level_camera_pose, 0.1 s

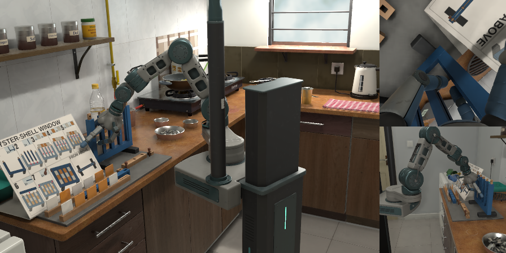R -412 604 1740, -50 86 11, -76 -50 42, 13, tips 0 0 152, 126 0 136, 0 32 158, -127 0 135. Base. Camera 1548, -1 30 95, 100 4 0
R397651685450586511424450542013t500500500i500500500m500500500r500500500 B500500500

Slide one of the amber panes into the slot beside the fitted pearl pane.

R403646681450586511424450542014m500500499
